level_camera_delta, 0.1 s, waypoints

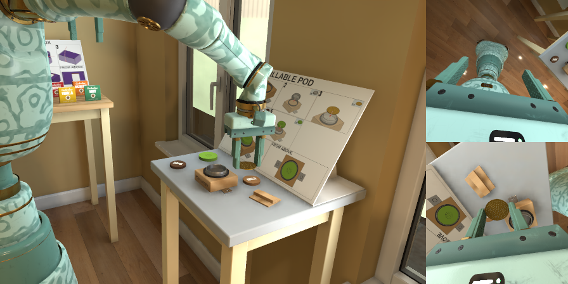R 94 320 750, 0 100 0, -94 0 -33, 46. L -402 65 1120, 0 100 0, 86 0 -51, 110. Base. Camera 403, 1 34 94, 100 -3 0

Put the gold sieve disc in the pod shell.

R456501530500501501495 L500500500 B500500500
